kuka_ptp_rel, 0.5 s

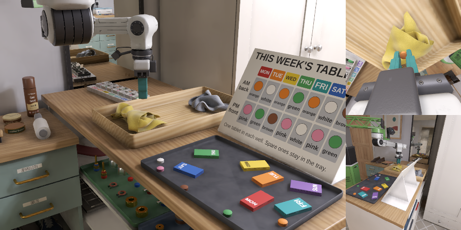R joints -58 83 93 134 -83 -93 -18, 602 -33 113, -1 0 -100, -85 -53 1, 17. Torso joints 446. Base. Camera -363 -707 464, 81 47 -34, 50 -87 0

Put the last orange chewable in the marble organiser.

PTP_REL {A1 -12.46, A2 -1.17, A3 -3.00, A4 -17.09, A5 0.25, A6 -1.03, A7 29.80}
GRIP(0.5)
